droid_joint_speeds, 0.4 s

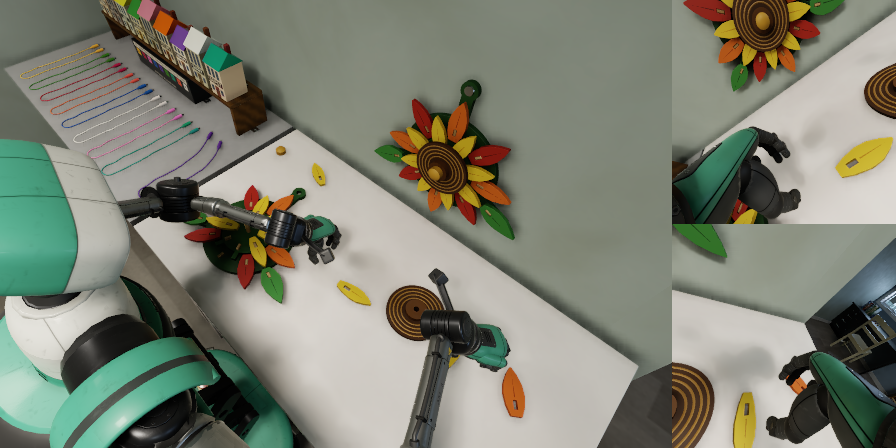R joints 77 79 -71 103 51 -72 69, 543 -456 86, 0 1 -100, 77 -64 0, 52, tips 15 13 125, 23 80 125, 6 80 125, -10 40 66, -22 39 59. L joints 67 10 -68 101 21 -104 76, 500 -60 74, 0 0 -100, -99 -13 -1, 45, tips 15 -17 124, 24 -77 125, 7 -77 125, -10 -40 66, -21 -39 60. Torso joints 206. Base. Camera 163 -450 855, 43 44 -79, 71 -70 0

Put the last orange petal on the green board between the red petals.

[0.14, -0.15, -0.21, -0.74, 0.04, 0.20, -0.12, 0.45, 0.000, 0.000, 0.000, 0.000, 0.000, 0.000, 0.000, 0.000, 0.000, 0.000, 0.000, 0.000, 0.000, 0.000, 0.000, 0.25, -0.60, -0.30, -0.71, 0.09, 0.17, 0.24, 0.52, 0.000, 0.000, 0.000, 0.000, 0.000, 0.000, 0.000, 0.000, 0.000, 0.000, 0.000, 0.000, 0.000, 0.000, 0.000, -0.001, 0.000, 0.000, 0.000]
